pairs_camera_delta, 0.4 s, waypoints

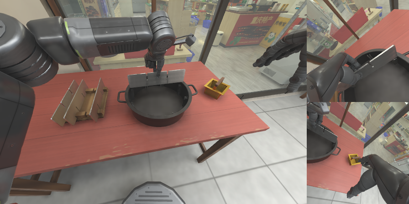R 330 -79 281, 0 68 74, 1 -74 68, 96, tips 15 -12 123, 21 106 124, 4 106 125, -13 107 122, -28 104 102. L 19 -132 489, 0 67 74, 14 73 -67, 0, tips 15 -38 124, 24 -53 125, 6 -52 125, -10 -43 56, -22 -42 51. Base. Camera 436, 0 -67 -74

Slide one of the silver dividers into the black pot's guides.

R: position x=+0 y=+0 z=+0 rotation rx=+0.0 ry=+0.1 rz=-0.1 | L: position x=-1 y=+10 z=+27 rotation rx=+4.0 ry=-0.2 rz=+1.7 thumb thumb_x=+1 thumb_y=-11 thumb_z=-4 index index_x=-1 index_y=+6 index_z=-2 middle middle_x=+0 middle_y=+6 middle_z=-3 ring ring_x=+0 ring_y=+0 ring_z=+0 little little_x=+1 little_y=+1 little_z=+1 | base forward=+0 left=+0 turn_left=+0.0
